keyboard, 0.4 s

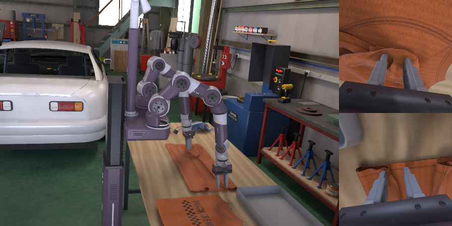R 339 805 1525, 11 99 3, -97 11 -23, 35. L 189 793 2019, 17 98 4, -24 0 97, 35. Base. Camera 1654, 2 27 96, 100 -7 0

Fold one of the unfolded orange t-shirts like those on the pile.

R> a3 r1 s1 L> a1
